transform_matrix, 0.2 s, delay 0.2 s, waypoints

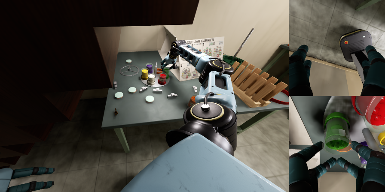R 479 -717 90, 41 -21 -89, 48 88 1, 51, tips 18 -33 131, 19 34 131, -19 8 126, -19 -8 126. L 364 178 121, 0 0 -100, -34 -94 0, 112, tips 19 66 131, 19 -66 131, -19 -66 131, -19 66 131. Base. Head -47 46. Camera 108 -61 513, 47 -51 -72, -73 -68 0
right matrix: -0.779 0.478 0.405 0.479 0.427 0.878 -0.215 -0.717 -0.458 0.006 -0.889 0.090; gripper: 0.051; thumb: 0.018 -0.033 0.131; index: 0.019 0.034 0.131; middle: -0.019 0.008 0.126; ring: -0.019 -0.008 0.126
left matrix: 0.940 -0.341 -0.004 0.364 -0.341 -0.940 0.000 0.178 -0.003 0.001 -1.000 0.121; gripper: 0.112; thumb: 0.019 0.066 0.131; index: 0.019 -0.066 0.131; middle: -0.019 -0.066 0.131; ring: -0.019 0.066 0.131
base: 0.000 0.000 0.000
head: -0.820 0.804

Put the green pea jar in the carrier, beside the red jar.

right matrix: -0.779 0.478 0.405 0.479 0.427 0.878 -0.215 -0.716 -0.458 0.006 -0.889 0.088; gripper: 0.036; thumb: 0.018 -0.014 0.127; index: 0.019 0.006 0.124; middle: -0.019 0.007 0.125; ring: -0.019 -0.008 0.125
left matrix: 0.940 -0.341 -0.003 0.364 -0.341 -0.940 -0.001 0.178 -0.003 0.002 -1.000 0.121
base: 0.000 0.000 -0.001
head: -0.818 0.803
